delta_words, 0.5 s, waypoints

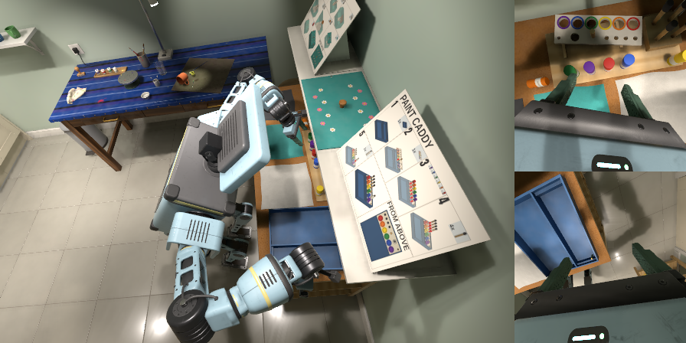R 46 893 151, 0 100 0, -11 0 -99, 110. L 107 970 800, 52 85 -5, -30 13 -94, 82. Base. Camera 1127, -10 84 53, 99 12 0

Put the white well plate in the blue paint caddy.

R right 0 L right 46 down 29 away 5 tipaway 10 cw 16 tipright 8 close 20
